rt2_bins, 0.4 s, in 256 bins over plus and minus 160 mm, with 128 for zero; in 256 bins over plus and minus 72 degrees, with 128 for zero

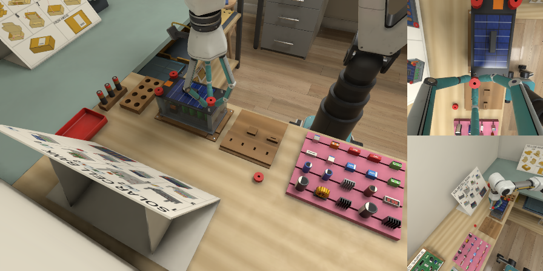R 471 -362 960, 0 0 -100, -87 50 0, 20, tips 0 -17 199, 13 7 199, -15 8 199. Base. Camera 872 -143 1409, -52 -32 -79, -45 89 -7

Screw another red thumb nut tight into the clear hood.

0 128 122 112 128 128 128 247 128 128 128 128 128 128 128 128 128 128 128 128
